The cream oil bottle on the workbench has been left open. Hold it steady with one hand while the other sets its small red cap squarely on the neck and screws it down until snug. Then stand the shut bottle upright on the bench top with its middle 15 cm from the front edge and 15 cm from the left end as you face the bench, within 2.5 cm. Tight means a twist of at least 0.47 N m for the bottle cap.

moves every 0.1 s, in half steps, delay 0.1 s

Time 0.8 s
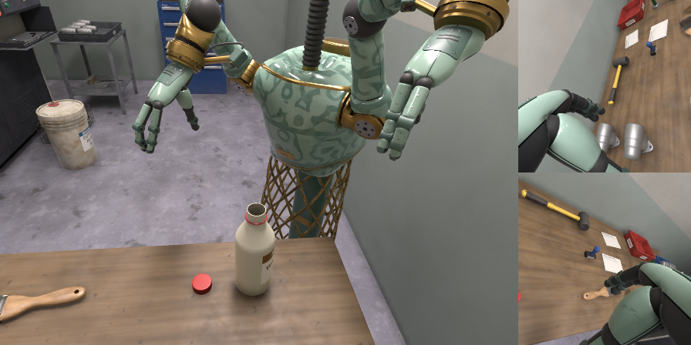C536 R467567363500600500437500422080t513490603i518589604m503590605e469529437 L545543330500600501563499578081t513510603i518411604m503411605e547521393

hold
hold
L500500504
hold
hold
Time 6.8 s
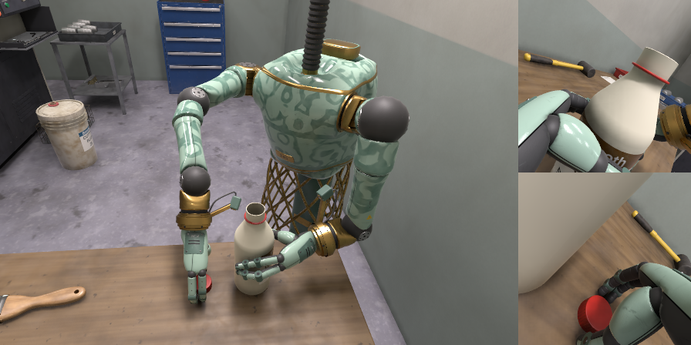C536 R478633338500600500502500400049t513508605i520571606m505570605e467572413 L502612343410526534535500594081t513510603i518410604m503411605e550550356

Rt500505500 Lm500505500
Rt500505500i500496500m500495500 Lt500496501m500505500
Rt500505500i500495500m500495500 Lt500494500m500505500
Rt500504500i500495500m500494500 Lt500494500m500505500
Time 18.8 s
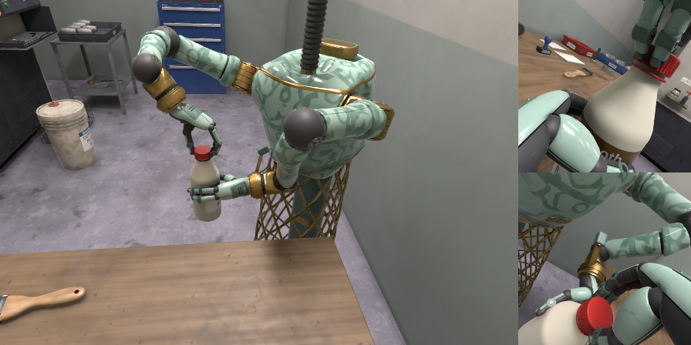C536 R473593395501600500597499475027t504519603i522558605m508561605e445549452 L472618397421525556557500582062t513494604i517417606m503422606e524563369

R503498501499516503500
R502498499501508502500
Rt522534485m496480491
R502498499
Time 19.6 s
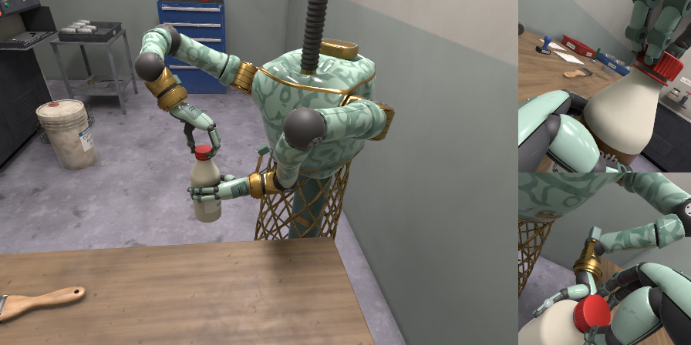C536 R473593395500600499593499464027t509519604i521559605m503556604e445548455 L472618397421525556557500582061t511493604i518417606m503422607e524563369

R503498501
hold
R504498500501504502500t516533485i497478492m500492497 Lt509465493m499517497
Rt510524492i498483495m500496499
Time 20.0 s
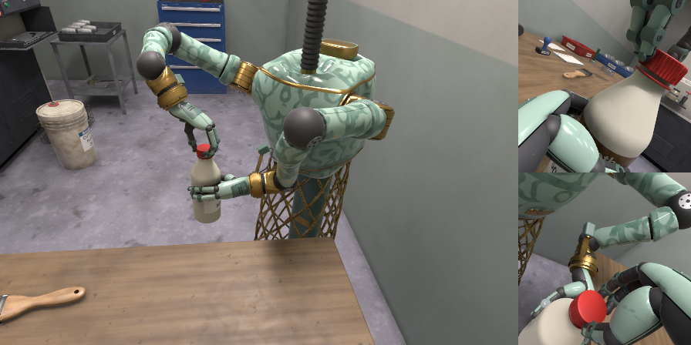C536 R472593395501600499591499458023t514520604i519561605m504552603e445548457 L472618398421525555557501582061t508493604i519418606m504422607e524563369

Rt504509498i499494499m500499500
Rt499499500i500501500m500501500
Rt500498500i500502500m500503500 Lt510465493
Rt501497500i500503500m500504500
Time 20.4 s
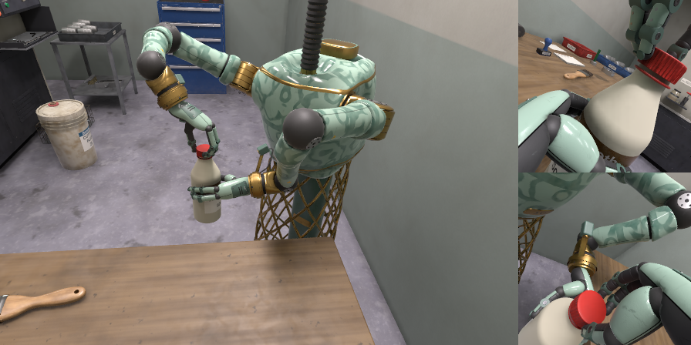C536 R472593395500600499590499457025t512519604i520562605m504552603e445548457 L472618397420525555557501582061t510493604i518418606m503422606e524563369

Rt502497500i500504500m500505500
Rt502488500i500511500m501516502
Rt503487500i500509500m501519502
Rt502489499i500505500m502516501
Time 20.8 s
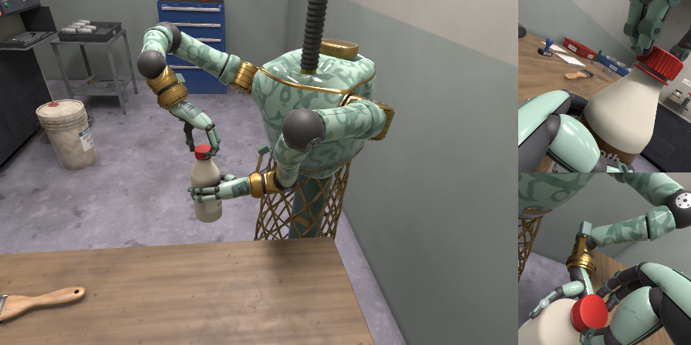C536 R472593395500600499590499456038t512513604i520567605m504559604e445548457 L472618397420525554556501583061t513494604i517418606m502422606e524563369

Rt500497500m501506500 Lt503465493m501515498
Rt499502500m501500500
Lt501465493
Rt499503500m500498500
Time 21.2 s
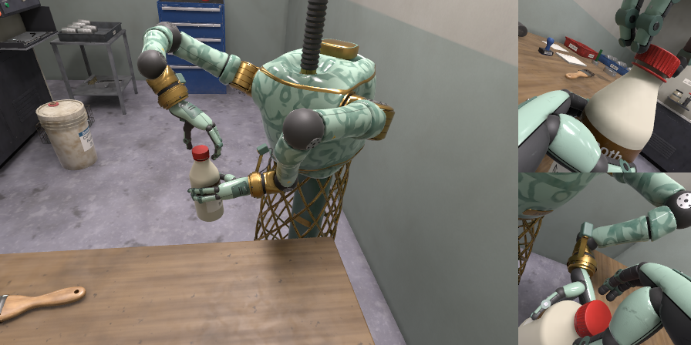C536 R472593395500600499590500456056t513504604i520572605m505573605e445548457 L472618397420525554556500583061t515494605i517418606m502423606e524563369

hold
hold
hold
hold
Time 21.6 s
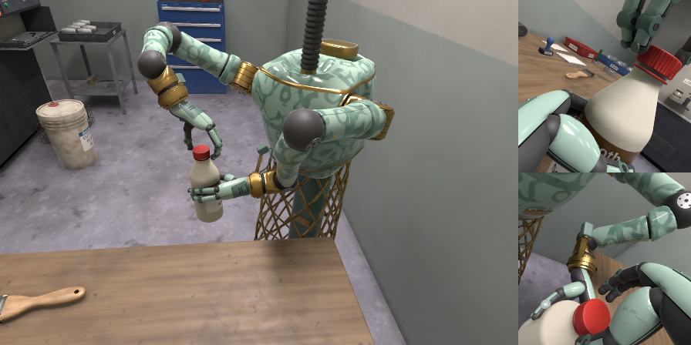C536 R472593395500600500590500456052t513507604i520572605m505572605e445548457 L472618397420525554556500583061t513493604i517418606m502422606e524563369

R504500502
R502500503
hold
hold
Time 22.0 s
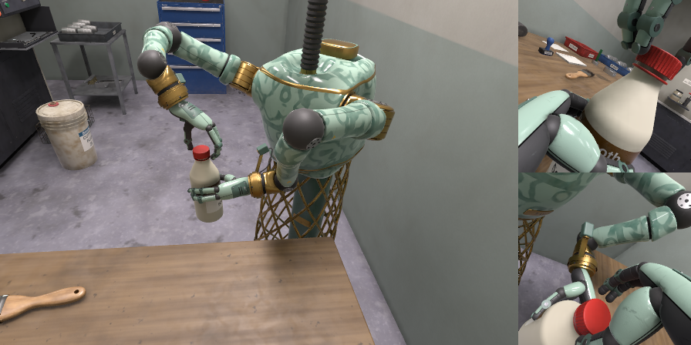C536 R472593395500600500590500456052t513507604i520572605m505572605e445548457 L472618397420525554556500583061t513493604i517418606m502422606e524563369

hold
R504474502
R502448503500498500500 L504496500
R496442509500486500500 L511486491
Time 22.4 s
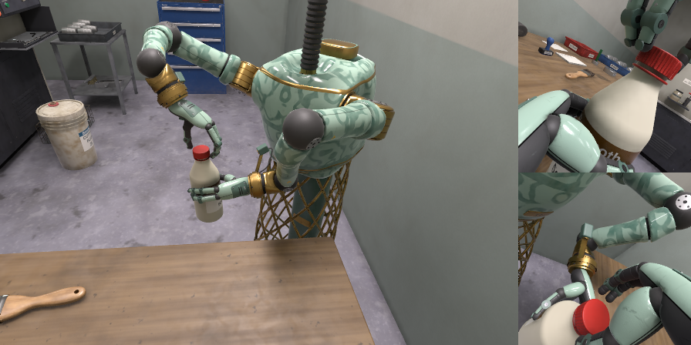C536 R472591396500600499590500456052t513507604i520572605m505572605e445547457 L472618397420525554556500583061t513493604i517418606m502422606e524563369

R489446513500474500500e504498479 L518476483500498500500
R486454515501472502500e500506477 L523468473500494500500t502465493m501516498
R486464515501476502500e500506479 L530462464499492503500
R487472514500482500500 L539460452499490503500
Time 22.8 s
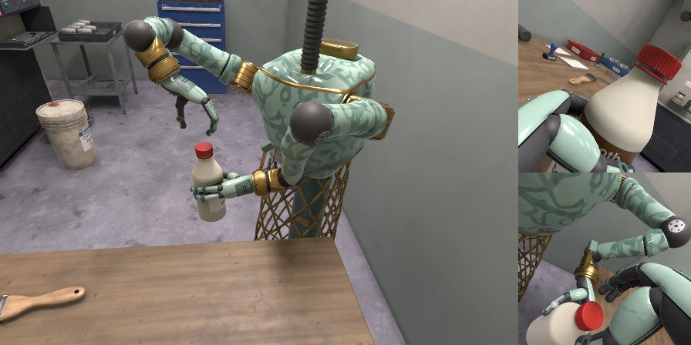C536 R469579398500600500596500471052t513507604i520572605m505572605e446546455 L475614393419525552554500584061t513493604i517418606m502422606e527558367

R491480512500488500500 L546462443499488503500
R498490508500494500500 L552470438499488503500
L554478434499488503500
L556488428498486501500
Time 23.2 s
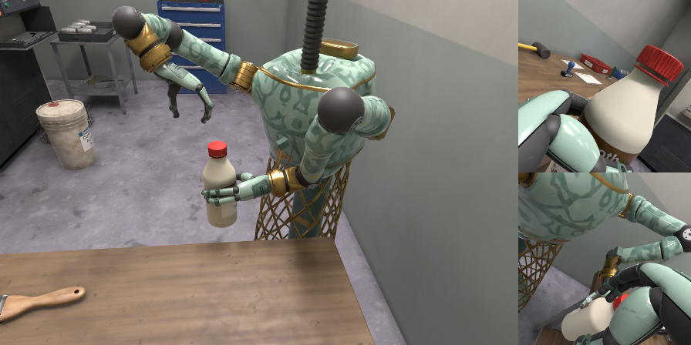C536 R466574400501600499598499481052t513507604i520572605m505572605e447545454 L484606380414524545547501588061t511493604i517418606m503422606e538550362

R504500502501500502500 L555494427500486500500
L556498428501486502500e549492485
L557500427499486503500e544496488
L554500429498486501500t505465493
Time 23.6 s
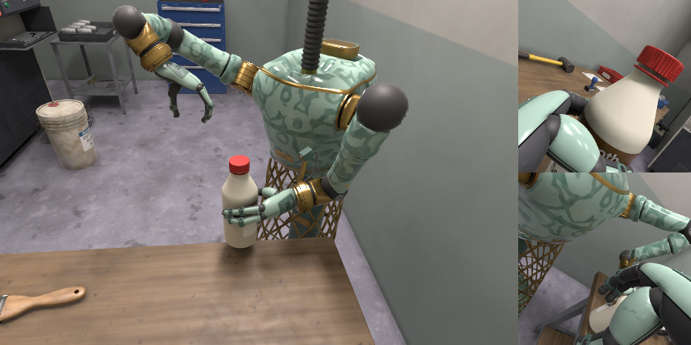C536 R467574400500600500598500481052t513507604i520572605m505572605e447545454 L496604364410523536537501593061t511493604i517418606m503422606e551546358

L553500432498486501500
L549500437498488501500
L545498442498490501500
L540500449498492501500
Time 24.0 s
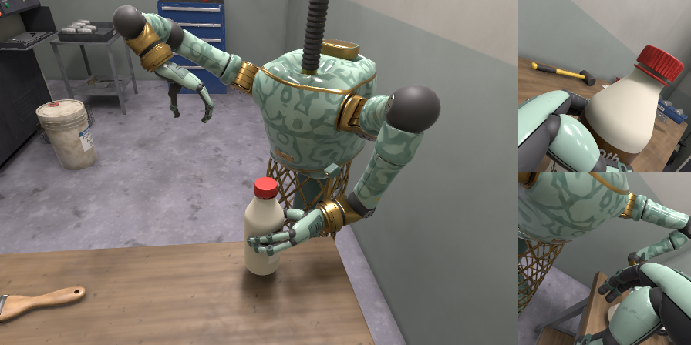C536 R467574400500600500598500481052t513507604i520572605m505572605e447545454 L507605348406522527528502596061t512493604i517418606m503422606e561546356

L534502455500494500500
L529510462500496500500
L523518473
L515522482
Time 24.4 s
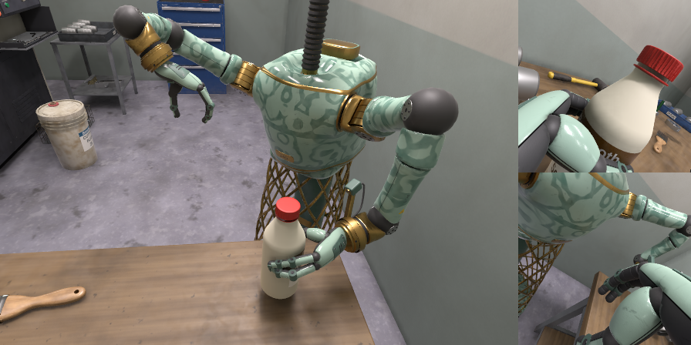C536 R467574400500600500598500481052t513507604i520572605m505572605e447545454 L515606337405521523525502597061t512493604i517418606m503422606e567547354

L508522491
R500502504 L503518498
L502514503
L500506504
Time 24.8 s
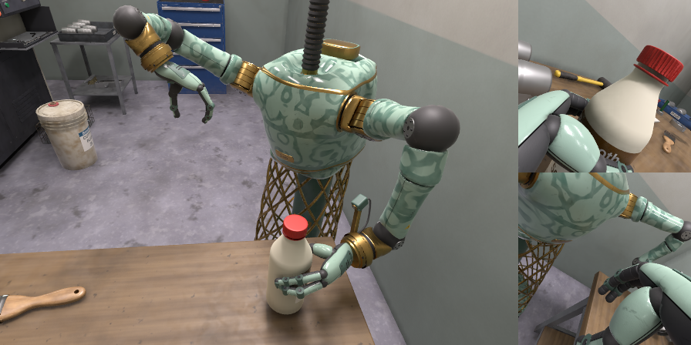C536 R467574400500600500598500481052t513507604i520572605m505572605e447545454 L517611333405521523524503597061t512493604i517418606m503422606e568552352

R500500504
hold
hold
hold
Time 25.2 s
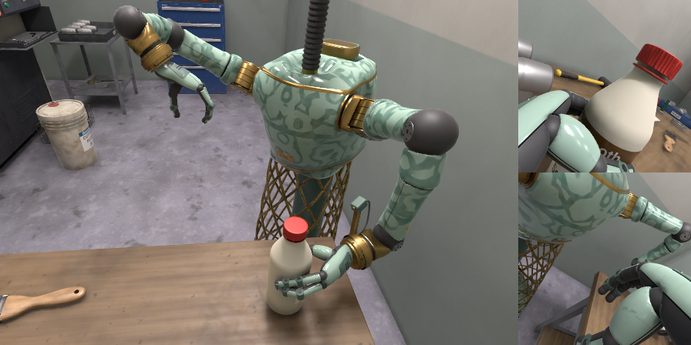C536 R467574400500600500598500481052t513507604i520572605m505572605e447545454 L517612333405521523524503597061t513493604i517417606m503422606e567553351

hold
R499500505
R497500506
hold
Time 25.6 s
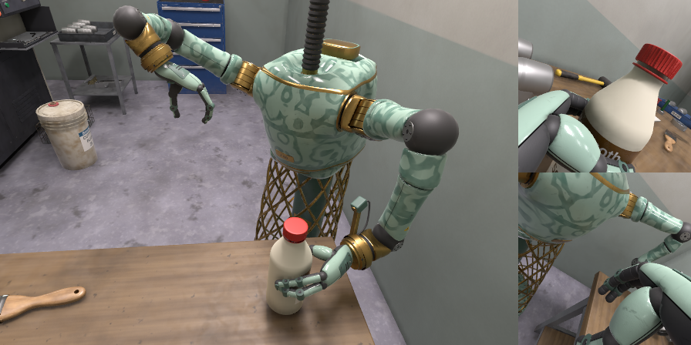C536 R467574400500600500598500481052t513507604i520572605m505572605e447545454 L517612333405521523524503597061t513493604i517417606m503422606e567553351

hold
hold
Lt501480498i500508501m501509499
Lt500498500i500501500m500501500
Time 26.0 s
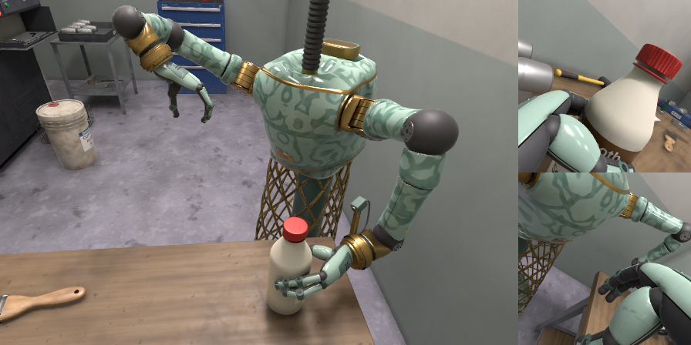C536 R467574400500600500598500481052t513507604i520572605m505572605e447545454 L517612333405521523524503597061t513493604i517417606m503422606e567553351

Lt500501500i500499500m500499500
Lt500503500i500498500m500498500
Lt500502500i500498500m500497500
L500500504t500508500i500499500m500493500
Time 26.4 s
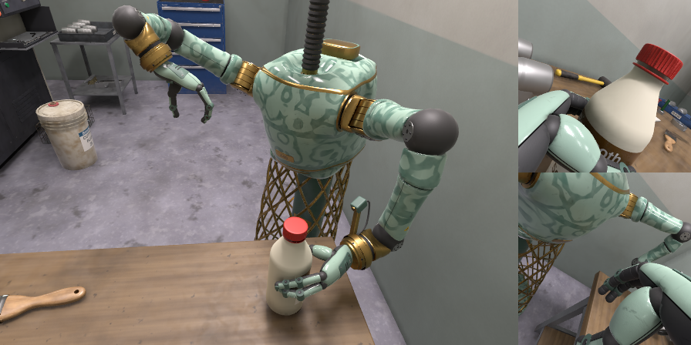C536 R467574400500600500598500481052t513507604i520572605m505572605e447545454 L517612333405521523524503597067t513497604i517414605m503420606e567553351

Lt500516498i500499500m500491500
Lt500516497i500499500m500493499
Lt500508498
Lt499500500
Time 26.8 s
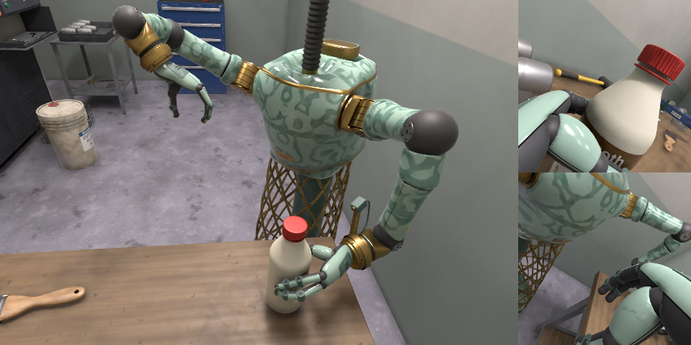C536 R467574400500600500598500481052t513507604i520572605m505572605e447545454 L517612333405521523524503597081t513511603i518411604m503411606e567553351

hold
Lt500498501m501500500
hold
hold
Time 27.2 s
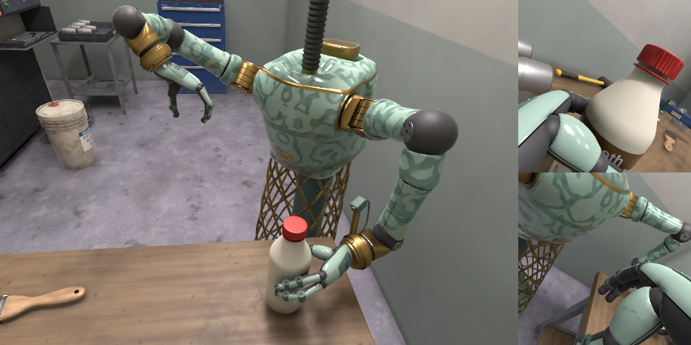C536 R466574400500600500598500481052t513507604i520572605m505572605e447545454 L517612334405521523524503597081t513511603i518411604m503410605e567553351

L509500499
L525500495
L543498491
L560494488
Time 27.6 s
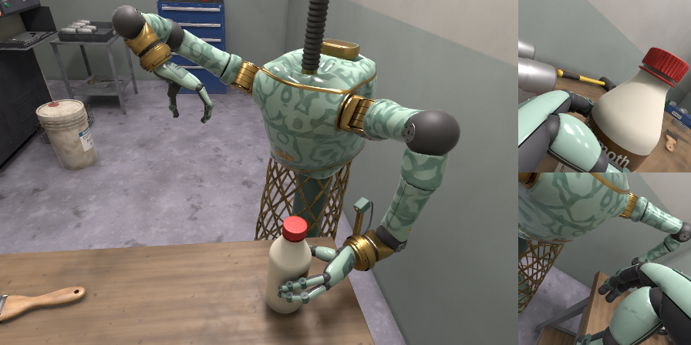C536 R466574400500600500598500481052t513507604i520572605m505572605e447545454 L520612333405521523524503597081t513511603i518411604m504410605e569553351

L565486485e518494503
L557474487
R499502503 L546466492
L535462496
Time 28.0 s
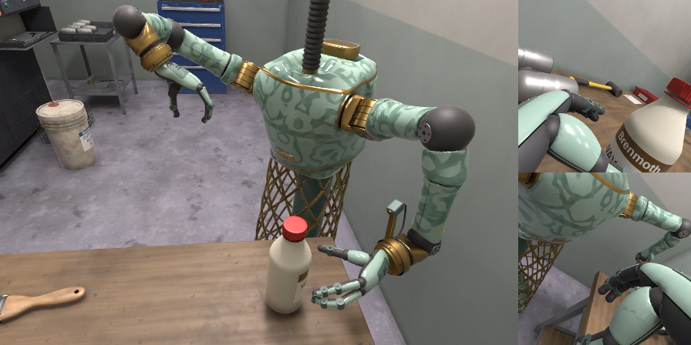C536 R467574400500600500598500481052t513507604i520572605m505572605e447545454 L533609329405522523524503597081t513511603i518411604m504410605e574551353

L526466497
L520472498
L512482500
L505492501
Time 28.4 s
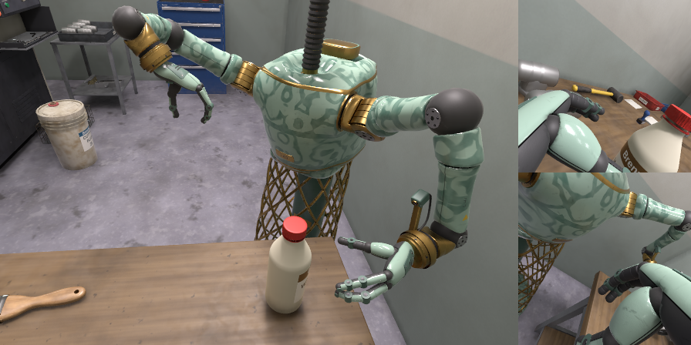C536 R466574400500600500598500481052t513507604i520572605m505572605e447546454 L539602328405522523524503597081t513511603i518411604m504410605e575546355

hold
hold
hold
hold
L499500505
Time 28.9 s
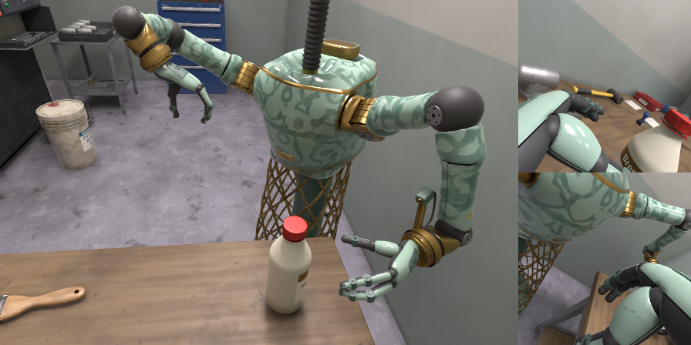C536 R466574400500600500598500481052t513507604i520572605m505572605e447545454 L540601327405522523524503597081t513511603i518411604m504410605e576545356

L497500506
L497498506
hold
hold
